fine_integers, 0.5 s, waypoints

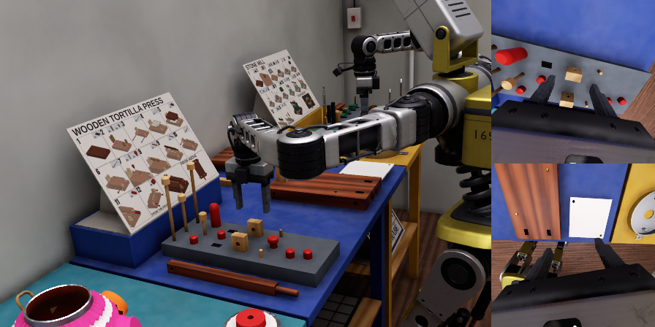R 380 -149 232, 0 0 -100, 50 -87 0, 79. L 377 391 120, 0 0 -100, -97 -26 0, 66. Base. Camera -461 1233 643, 67 -67 -33, -72 -69 -9
38015,-14941,23185,-30341,-8131,-27,7919,37745,39073,11964,24881,-19147,-51,6631,0,0,0

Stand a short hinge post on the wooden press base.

38014,-14941,23182,-30341,-8131,-26,7919,37576,38937,6964,24893,-19174,53,6631,-1,-1,1
